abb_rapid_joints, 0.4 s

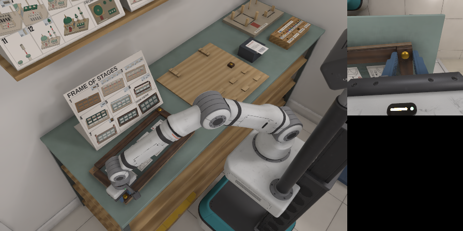R joints -63 52 74 0 53 59, 360 587 43, 0 0 -100, -8 100 0, 31. Torso joints 490. Base. Camera -80 797 1129, 42 -46 -78, -72 -69 2
MoveAbsJ [-63.0,52.1,74.4,-0.2,53.4,58.5], vmax, fine, tool0;
g_MoveTo 30.9;
Set_torso [489.8];
Set_base [0.0,0.0,0.0];

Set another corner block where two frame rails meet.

MoveAbsJ [-63.0,52.0,74.4,-0.2,53.5,58.5], vmax, fine, tool0;
g_MoveTo 45.9;
Set_base [-0.1,0.0,0.0];
